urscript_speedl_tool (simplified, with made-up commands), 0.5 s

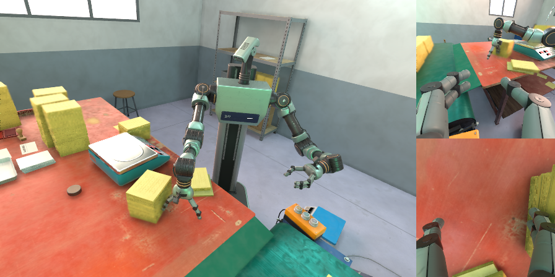R -50 778 688, -2 100 -9, -96 0 27, 126, tips 0 -82 141, 12 82 143, -12 81 142. L 440 634 788, -92 23 -33, -34 0 94, 54, tips 0 36 146, 12 -35 146, -12 -35 147. Camera 1591, 4 50 87, 100 -9 0

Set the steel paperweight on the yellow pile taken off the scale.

right: speedl(in_tool([0.010, -0.036, -0.075, -0.02, 0.08, 0.08]), a=5)
right: rq_move(28)
right: set_thumb([0.000, 0.022, 0.006])
right: set_index([0.000, -0.045, 0.007])
right: set_middle([0.000, -0.041, 0.005])
left: speedl(in_tool([0.001, 0.000, 0.001, 0.00, 0.00, 0.00]), a=5)
left: rq_move(148)
left: set_thumb([0.000, 0.000, 0.000])
left: set_index([0.000, 0.000, 0.000])
left: set_middle([0.000, 0.000, 0.000])
